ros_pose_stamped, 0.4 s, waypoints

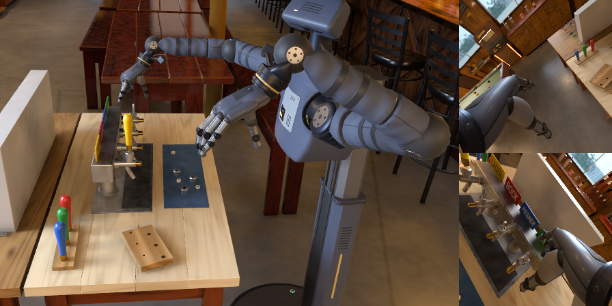R 574 -543 245, -1 0 -100, 92 40 -1, 72, tips 15 -12 123, 15 106 123, 6 44 74, -10 41 66, -21 39 59. L 403 440 528, 0 0 -100, -100 0 0, 96, tips 15 12 123, 21 -106 124, 4 -106 125, -13 -107 122, -28 -104 102. Base. Camera 609 1285 969, -21 -86 -47, -98 20 6
right_pose: {position: {x: 0.5739, y: -0.5430, z: 0.2455}, orientation: {x: -0.550, y: -0.835, z: 0.004, w: 0.001}}
right_gripper: {position: 0.0718}
right_thumb: {thumb_x: 0.0147, thumb_y: -0.0121, thumb_z: 0.1226}
right_index: {index_x: 0.0152, index_y: 0.1058, index_z: 0.1234}
right_middle: {middle_x: 0.0064, middle_y: 0.0436, middle_z: 0.0741}
right_ring: {ring_x: -0.0102, ring_y: 0.0407, ring_z: 0.0661}
right_little: {little_x: -0.0215, little_y: 0.0394, little_z: 0.0594}
left_pose: {position: {x: 0.4026, y: 0.4400, z: 0.5284}, orientation: {x: -0.707, y: 0.707, z: 0.000, w: 0.000}}
left_gripper: {position: 0.0960}
left_thumb: {thumb_x: 0.0150, thumb_y: 0.0120, thumb_z: 0.1231}
left_index: {index_x: 0.0211, index_y: -0.1056, index_z: 0.1242}
left_middle: {middle_x: 0.0040, middle_y: -0.1062, middle_z: 0.1253}
left_ring: {ring_x: -0.0126, ring_y: -0.1069, ring_z: 0.1215}
left_little: {little_x: -0.0281, little_y: -0.1044, little_z: 0.1022}
base: {forward: 0.0000, left: 0.0000, turn_left: 0.000}

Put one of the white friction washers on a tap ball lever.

right_pose: {position: {x: 0.5235, y: -0.5352, z: 0.2272}, orientation: {x: -0.538, y: -0.843, z: 0.001, w: 0.003}}
right_gripper: {position: 0.0425}
right_thumb: {thumb_x: 0.0153, thumb_y: 0.0084, thumb_z: 0.1167}
right_index: {index_x: 0.0152, index_y: 0.0832, index_z: 0.1145}
right_middle: {middle_x: 0.0065, middle_y: 0.0436, middle_z: 0.0733}
right_ring: {ring_x: -0.0103, ring_y: 0.0407, ring_z: 0.0654}
right_little: {little_x: -0.0211, little_y: 0.0389, little_z: 0.0591}
